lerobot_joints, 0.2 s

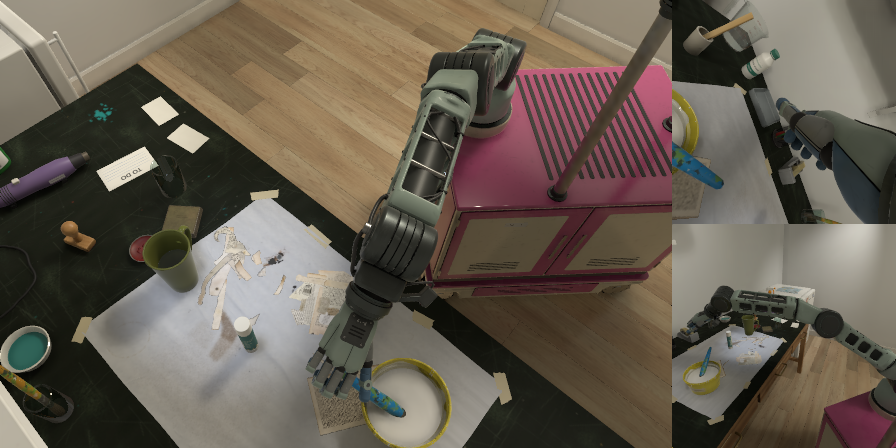R joints -59 54 17 32 -30 50 -3, 704 763 221, 34 2 -94, 31 94 13, 0, tips 54 80 67, 20 68 88, 4 71 93, -11 66 89, -27 57 76. Camera 710 982 960, -2 -53 -85, -100 4 0
{"j1.pos": -59.0, "j2.pos": 53.8, "j3.pos": 17.2, "j4.pos": 32.3, "j5.pos": -29.9, "j6.pos": 49.6, "j7.pos": -3.4, "grip.pos": 0, "thumb_x.pos": 54.2, "thumb_y.pos": 80.5, "thumb_z.pos": 66.9, "index_x.pos": 19.6, "index_y.pos": 67.6, "index_z.pos": 88.1, "middle_x.pos": 3.7, "middle_y.pos": 70.9, "middle_z.pos": 93.3, "ring_x.pos": -10.8, "ring_y.pos": 65.8, "ring_z.pos": 88.7, "little_x.pos": -26.6, "little_y.pos": 57.0, "little_z.pos": 76.0}

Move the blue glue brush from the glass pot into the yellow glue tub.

{"done": true}
